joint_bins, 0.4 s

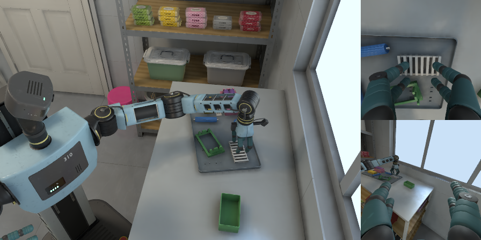R joints 34 56 21 121 115 -71 67, 413 -227 325, 51 86 -7, 84 -49 22, 112, tips 19 -66 131, 19 66 131, -19 66 131, -19 -66 131. L joints 86 61 -56 53 -110 112 -56, 498 553 60, 0 -1 -100, 72 -69 1, 44, tips 19 30 131, 19 -30 131, -19 -30 131, -19 30 131. Torso joints 524. Base. Camera 833 -207 987, -46 54 -70, 77 64 -1

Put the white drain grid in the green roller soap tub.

128 128 128 128 128 128 128 255 128 128 128 128 128 128 128 128 128 128 128 128 111 137 128 141 136 118 132 102 128 128 128 128 128 128 128 128 128 128 128 128 128 128 128 128
